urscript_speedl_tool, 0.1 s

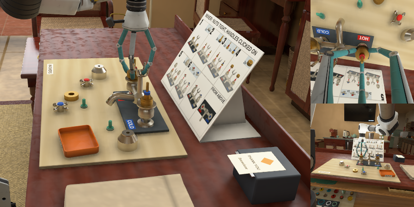R -38 520 1231, 0 100 0, 12 0 99, 44, tips 0 -28 200, 24 15 199, -25 13 200. Base. Camera 626, 3 45 89, 100 -6 0

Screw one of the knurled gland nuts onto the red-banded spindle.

speedl(in_tool([-0.004, 0.001, 0.003, 0.02, -0.06, -2.02]), a=5)
rq_move(183)
set_thumb([0.000, -0.024, 0.000])
set_index([0.031, 0.018, 0.000])
set_middle([-0.016, 0.008, 0.000])
set_base([0.000, 0.000, 0.00])
